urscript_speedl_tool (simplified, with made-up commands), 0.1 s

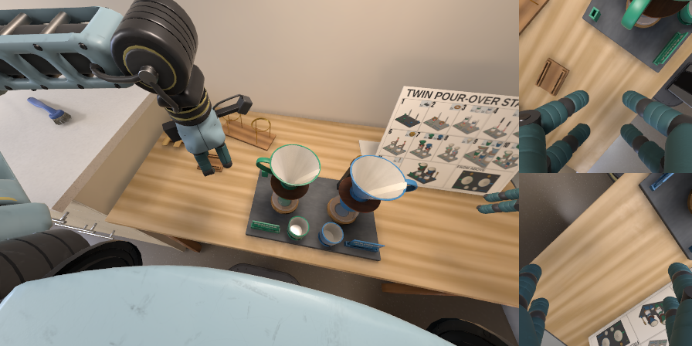R 481 319 86, 0 100 0, -63 0 77, 112, tips 19 -66 131, 19 66 132, -19 66 132, -19 -66 131. L -94 305 235, 3 99 13, 39 11 -91, 30, tips 18 23 131, 19 -23 131, -19 -23 132, -19 23 131. Base. Head 12 57. Camera 1340, 0 84 54, 100 0 0

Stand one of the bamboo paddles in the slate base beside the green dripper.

right: speedl(in_tool([0.002, 0.003, -0.001, 0.00, 0.00, 0.00]), a=5)
right: rq_move(1)
right: set_thumb([0.000, 0.000, 0.000])
right: set_index([0.000, 0.000, 0.000])
right: set_middle([0.000, 0.000, 0.000])
right: set_ring([0.000, 0.000, 0.000])
left: speedl(in_tool([-0.042, -0.237, 0.026, 0.10, 0.10, -0.57]), a=5)
left: rq_move(187)
left: set_thumb([0.000, 0.000, 0.000])
left: set_index([0.000, 0.000, 0.000])
left: set_middle([0.000, 0.000, 0.000])
left: set_ring([0.000, 0.000, 0.000])
set_base([0.000, 0.000, 0.00])
set_head([0.00, 0.00])
